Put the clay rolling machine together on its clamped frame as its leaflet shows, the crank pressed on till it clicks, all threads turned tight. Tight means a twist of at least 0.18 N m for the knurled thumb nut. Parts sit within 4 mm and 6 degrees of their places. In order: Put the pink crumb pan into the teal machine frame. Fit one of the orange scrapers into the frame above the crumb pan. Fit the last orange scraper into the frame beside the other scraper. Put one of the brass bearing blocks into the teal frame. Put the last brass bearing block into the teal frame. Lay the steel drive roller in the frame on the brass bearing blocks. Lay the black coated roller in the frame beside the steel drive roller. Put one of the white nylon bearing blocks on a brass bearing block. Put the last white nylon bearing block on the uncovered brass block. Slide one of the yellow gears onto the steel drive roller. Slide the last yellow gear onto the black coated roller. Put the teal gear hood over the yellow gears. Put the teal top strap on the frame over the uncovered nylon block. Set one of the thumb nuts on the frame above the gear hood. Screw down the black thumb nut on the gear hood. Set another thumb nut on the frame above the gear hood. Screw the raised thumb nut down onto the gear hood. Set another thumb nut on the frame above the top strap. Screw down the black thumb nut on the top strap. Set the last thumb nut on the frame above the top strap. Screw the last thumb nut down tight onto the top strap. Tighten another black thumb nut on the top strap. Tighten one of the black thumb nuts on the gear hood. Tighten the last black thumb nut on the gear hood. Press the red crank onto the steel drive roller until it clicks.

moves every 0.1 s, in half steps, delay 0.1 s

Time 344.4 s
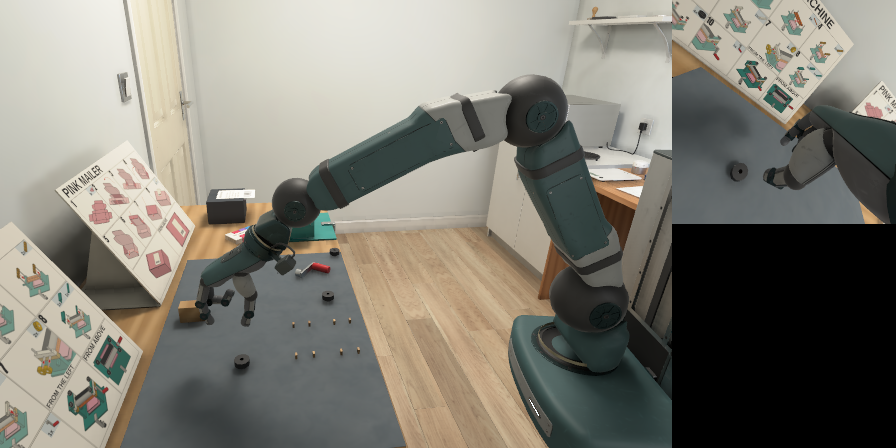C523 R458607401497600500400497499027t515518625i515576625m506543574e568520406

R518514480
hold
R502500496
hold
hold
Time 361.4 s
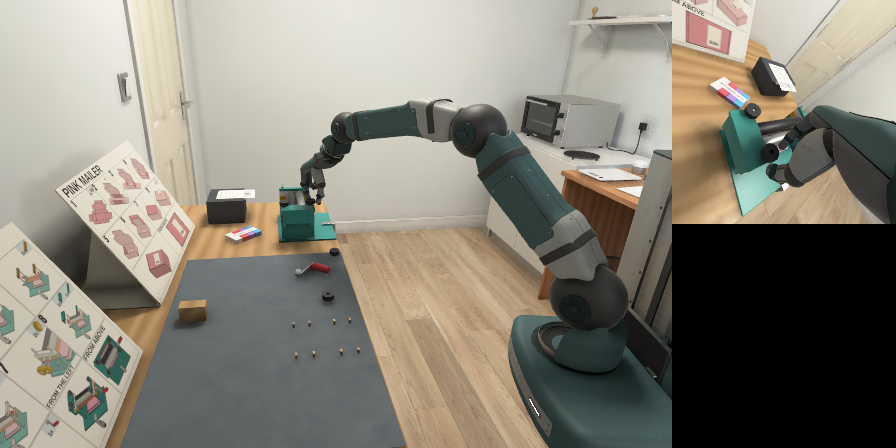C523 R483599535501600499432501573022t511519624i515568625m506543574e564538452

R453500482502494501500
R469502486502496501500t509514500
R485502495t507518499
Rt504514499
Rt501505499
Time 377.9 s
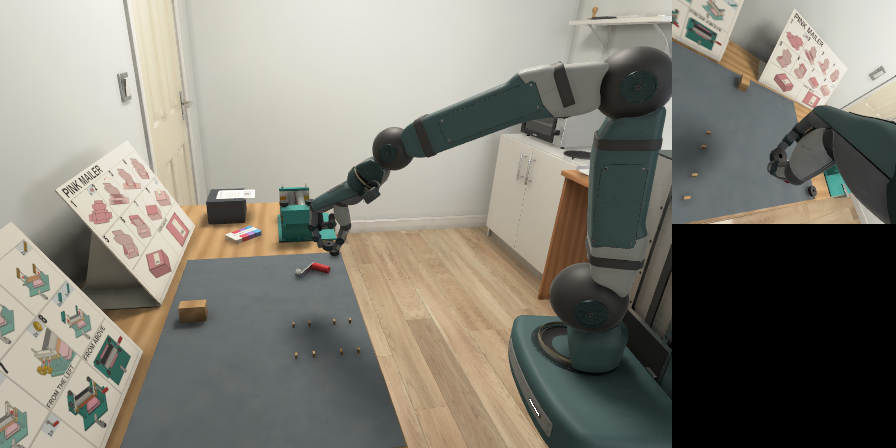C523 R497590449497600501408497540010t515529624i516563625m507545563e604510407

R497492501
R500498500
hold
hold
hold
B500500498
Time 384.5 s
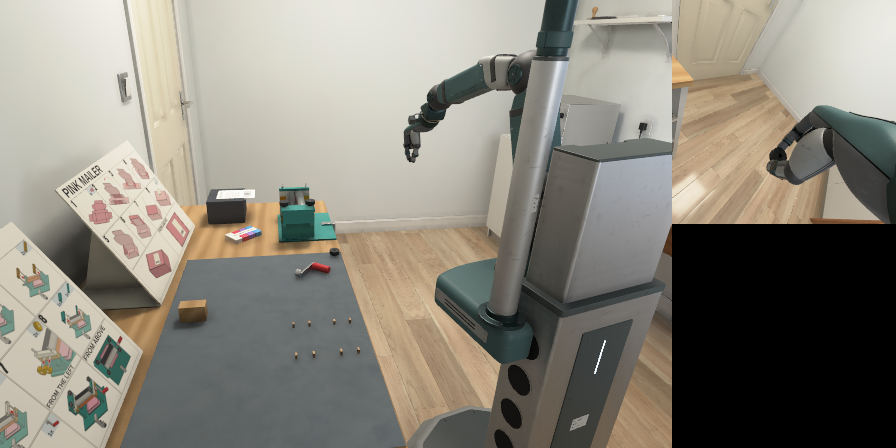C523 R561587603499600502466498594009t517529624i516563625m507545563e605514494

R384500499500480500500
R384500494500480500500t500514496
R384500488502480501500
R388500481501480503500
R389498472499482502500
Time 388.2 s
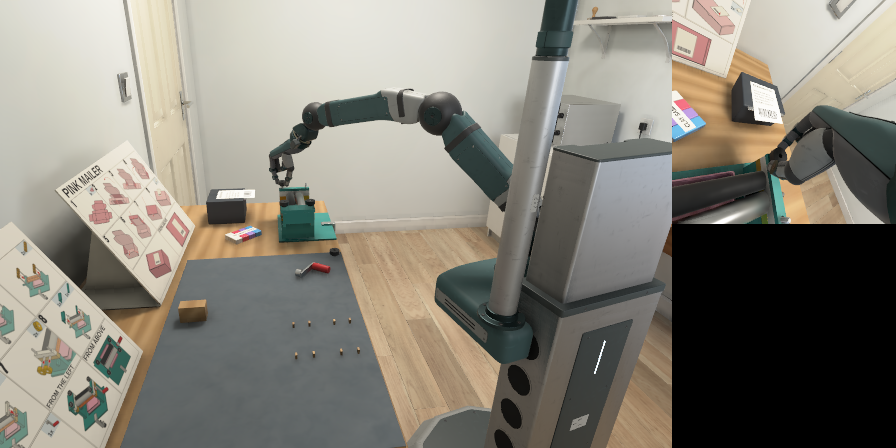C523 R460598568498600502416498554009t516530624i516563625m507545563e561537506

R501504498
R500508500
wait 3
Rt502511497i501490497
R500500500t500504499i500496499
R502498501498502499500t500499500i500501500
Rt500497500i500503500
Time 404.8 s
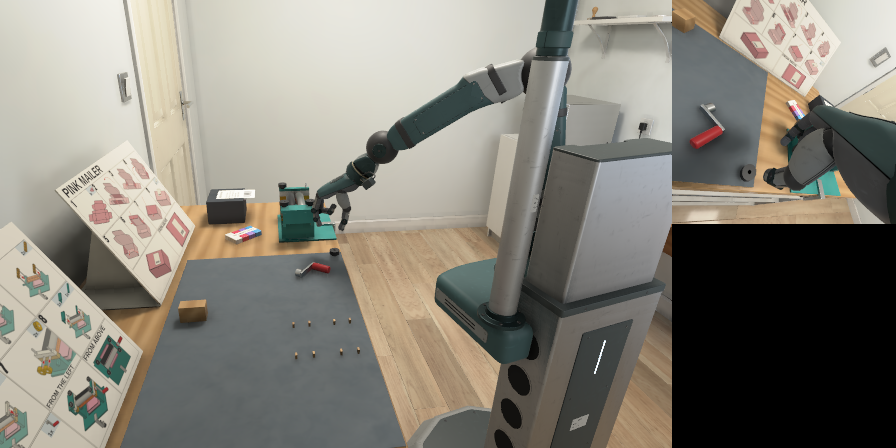C523 R499607503496600502404496529027t515518624i515576625m507544574e602511476

R503506493
hold
hold
hold
hold
R501524503
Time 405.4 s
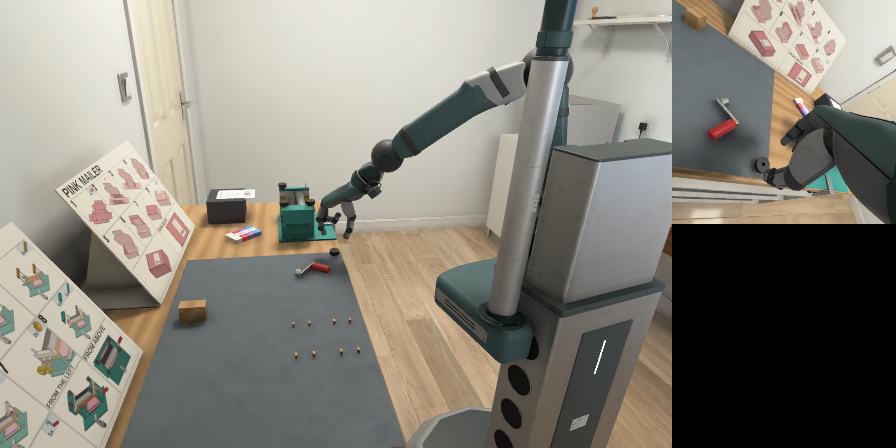C523 R501610501497600501404497528027t515518624i515576625m507544574e603511475

R500548504
R498548504
R499534502
R502528501
R500526500
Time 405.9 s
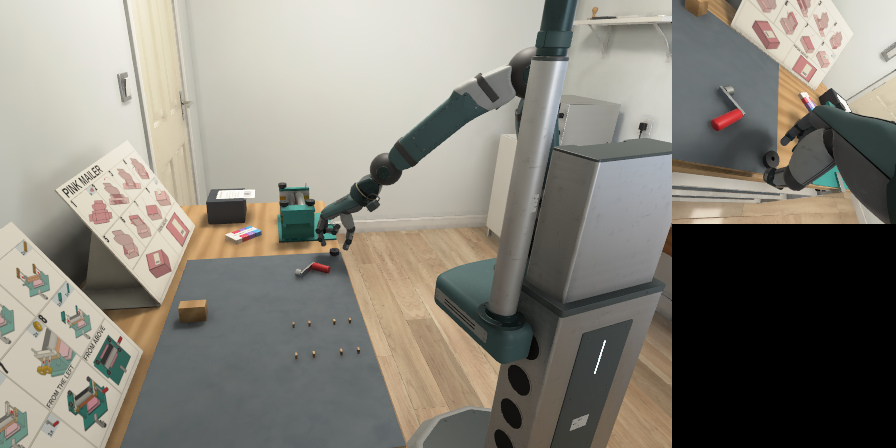C523 R501619502497600501404497528027t515518624i515576625m507544574e597512477

R500516500
hold
hold
Rt500507500i500495500
Rt500513500i500489500
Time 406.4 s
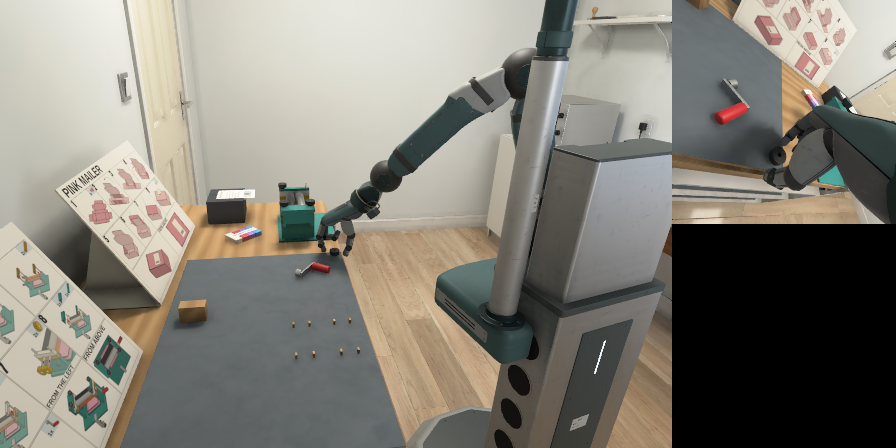C523 R501622502497600501404497528026t515519624i515576625m507544574e595512478

Rt500513500i500489500
Rt500511500i500489500
Rt500502500i500498500
Rt501506498i501493498m500500498
Rt501512496i502488496m500500497
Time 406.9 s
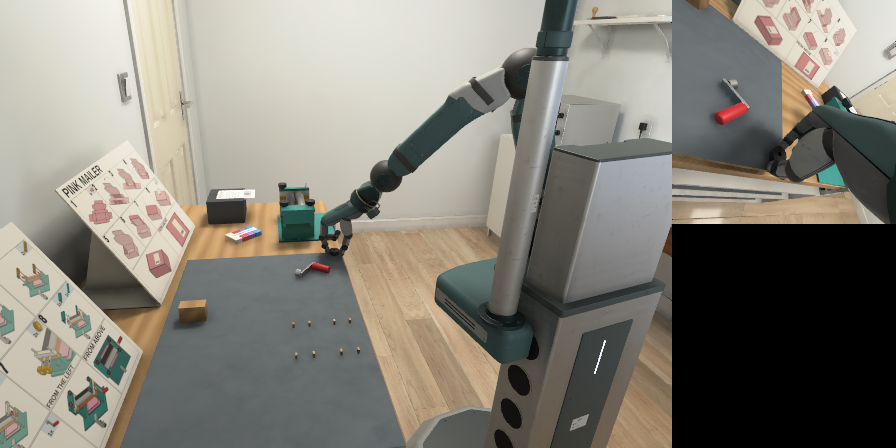C523 R501622502497600501404497528010t515529625i515566625m507544574e595512478

Rt501514495i502486495
Rt501515496i502486496m500500497
Ri502486496m500500497
Rm500500497
Rm500500497
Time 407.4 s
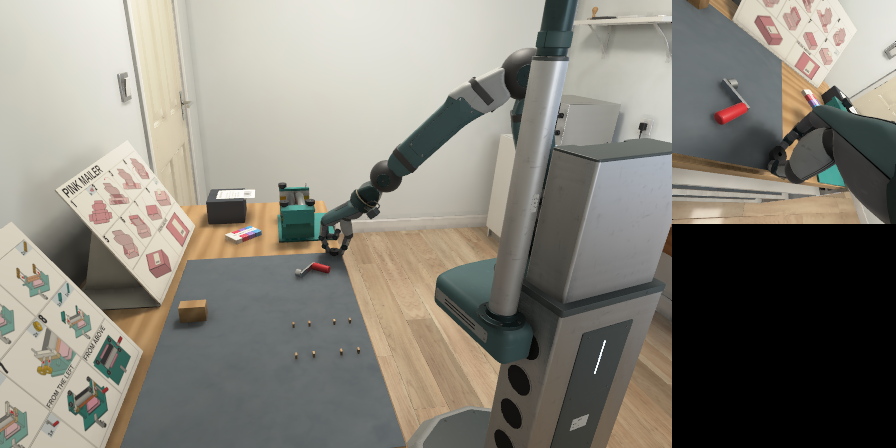C523 R501622502497600501404497528008t515531624i515564625m507544568e595512478

hold
R500496500m500500497
R500472500
R500448500m500500497
R500434500
R500432500
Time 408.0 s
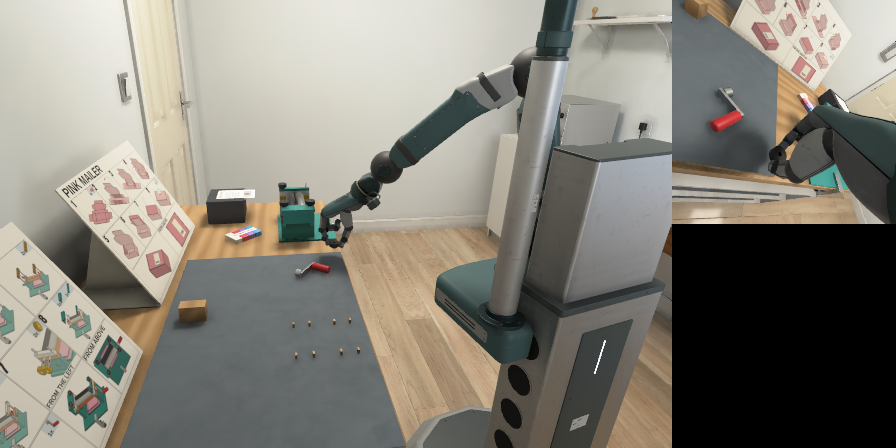C523 R501613502497600501404497528008t515531624i515564625m507544564e601511476

R500422500m500501498
R500412500
R500406500
R500410500
R500438500
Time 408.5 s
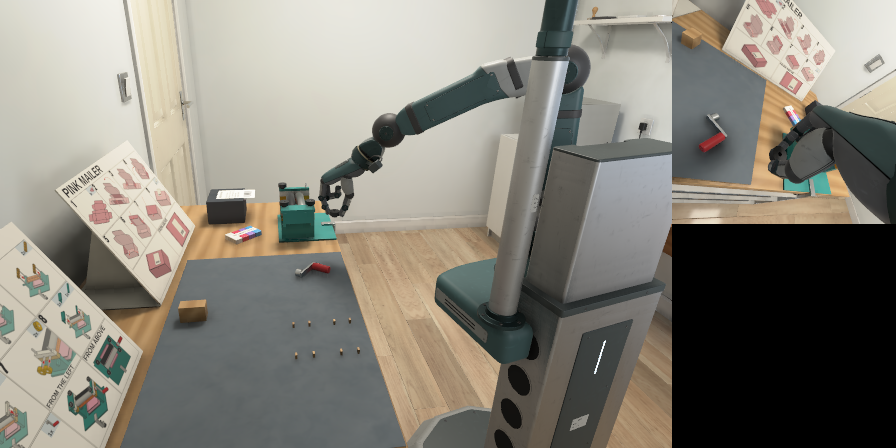C523 R501593502497600501404497528009t515531624i515564625m507545563e610510473

R500472500
R498492499
R500498500
hold
hold
hold
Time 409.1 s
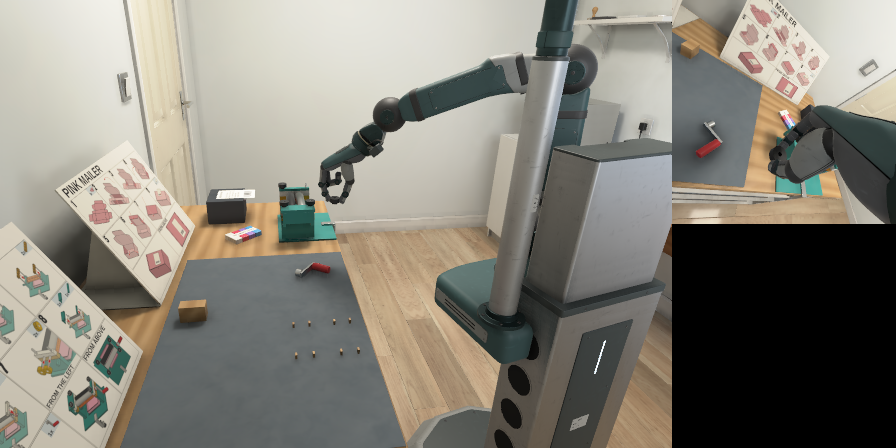C523 R501587502497600501404497528009t515531624i515564625m507545563e613510472

R475500539500506500500
R453500577500514500500
R442502596500516500500
R449498600500516500500
R454498602500516500500
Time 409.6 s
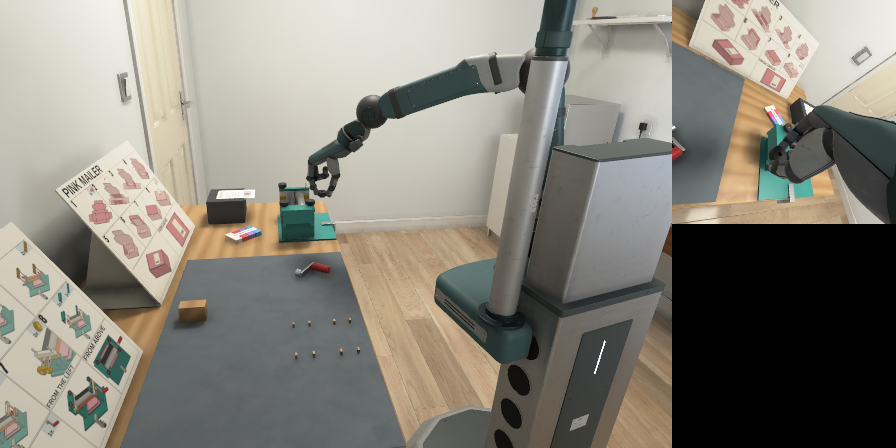C523 R490587519498600501408498538009t515531624i515564625m507545563e598512478

R459500607500518500500
R464500609502516501500
R471498610502516501500
R476498612501516503500
R482498613499518502500
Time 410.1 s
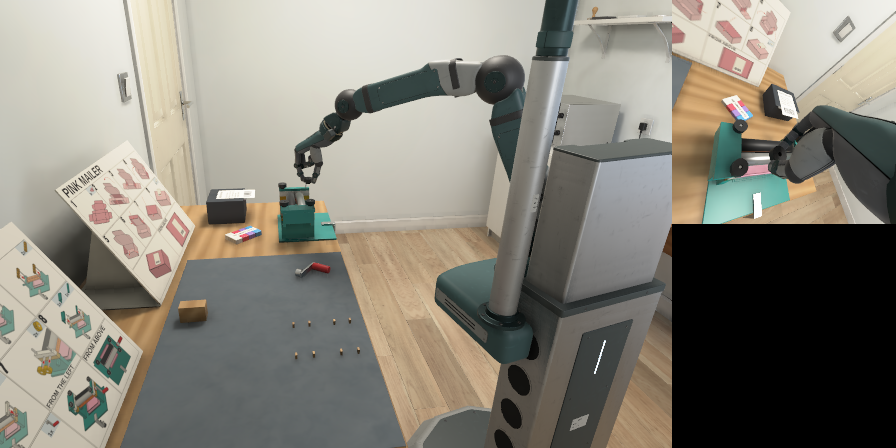C523 R481587547498600501414498552009t515531624i515564625m507545563e583518490

R489498614500516500500
R493504609500514500500
R497526582502512501500
R499544548
R501536521
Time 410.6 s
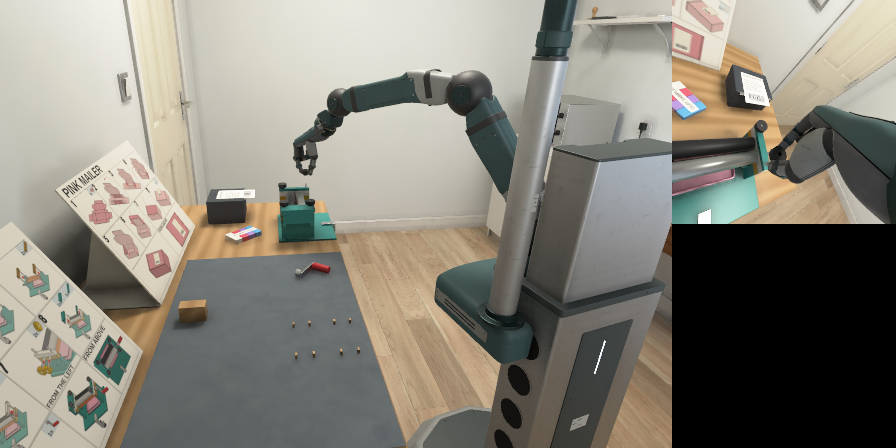C523 R478590569499600500421499561009t515531624i515564625m507545563e575525501

R503520508
hold
R502502501
R500500500
hold
Rt502515495
hold
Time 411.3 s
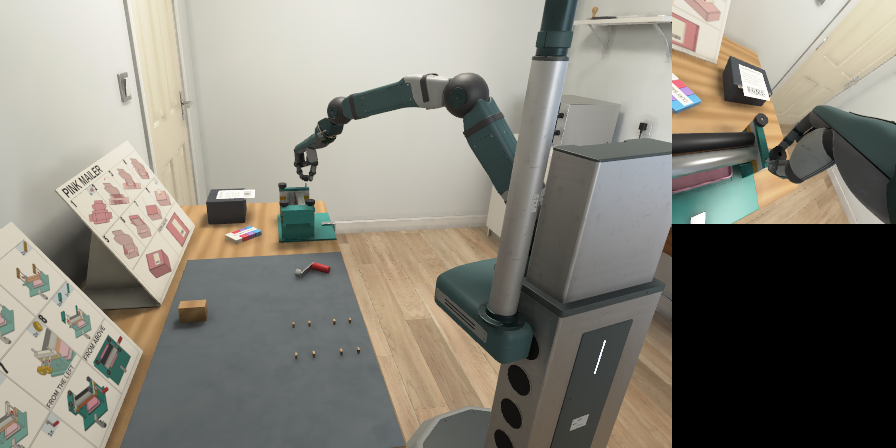C523 R479594571499600501421498561009t515531624i515564625m507545563e573526502

hold
hold
R500504500499502502500
R500508500
R500510500497502501500
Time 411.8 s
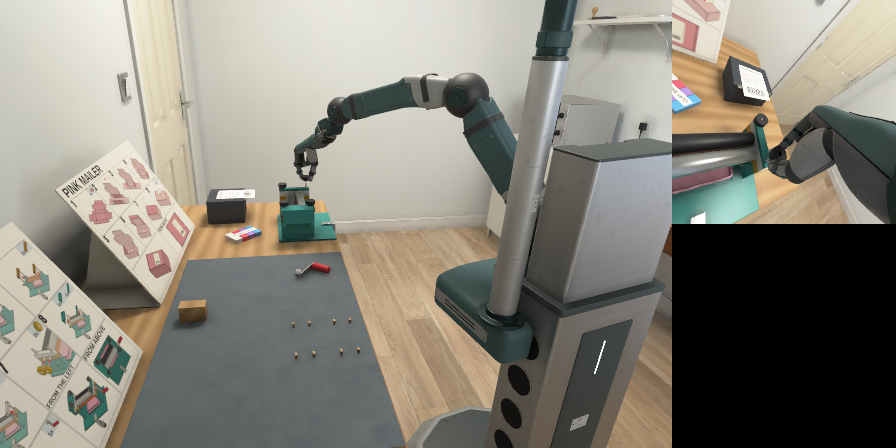C523 R479595571498600501421498562009t515531624i515565625m507545563e573526502

R502512501
R502512501500500500500
R500510500
hold
R500502500
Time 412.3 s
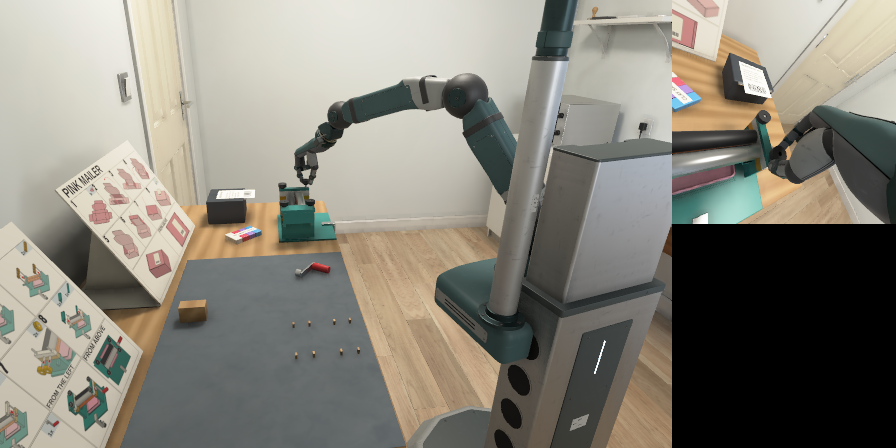C523 R479598571498600500422498562009t515531624i515565625m507545563e573526503

hold
hold
hold
R500504500
R500508500
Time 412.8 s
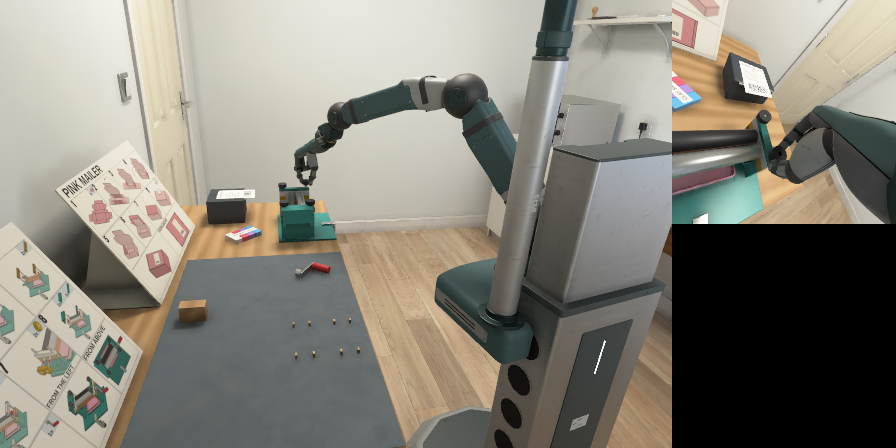C523 R479598571498600500422498562009t515531624i515565625m507545563e573526503

hold
R500502500
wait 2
Rt501507498i501493498
Rt499500500i500499500
R500498500t500498500i500502500
Rt500496500i500504500
Rt500494500i500506500m500499503
Rt501494500m500499507
